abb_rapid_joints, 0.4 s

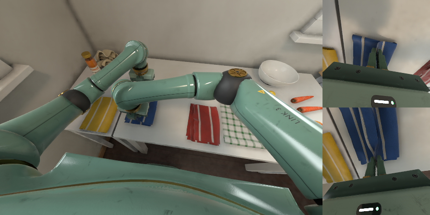R joints 86 -12 -99 88 96 -99 136, 374 152 65, 16 6 -99, -2 -100 -7, 6. L joints 60 22 -48 87 103 -136 94, 534 150 65, -3 -4 -100, -3 -100 4, 5. Torso joints 265. Base. Head 8 60. Camera 163 10 527, 50 7 -87, 14 -99 0
T_ROB_R: MoveAbsJ [85.9,-12.3,-98.9,88.2,96.3,-99.2,135.8], vmax, fine, tool0;
T_ROB_R: g_MoveTo 6.4;
T_ROB_L: MoveAbsJ [59.6,22.1,-47.8,87.2,103.0,-135.5,94.1], vmax, fine, tool0;
T_ROB_L: g_MoveTo 4.6;
Set_torso [264.7];
Set_base [0.0,0.0,0.0];
Set_head [8.0,59.9];

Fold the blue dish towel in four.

T_ROB_R: MoveAbsJ [82.6,-16.7,-100.2,80.4,93.3,-97.2,132.4], vmax, fine, tool0;
T_ROB_R: g_MoveTo 6.5;
T_ROB_L: MoveAbsJ [55.6,23.6,-44.6,86.4,98.2,-131.8,87.0], vmax, fine, tool0;
T_ROB_L: g_MoveTo 1.6;
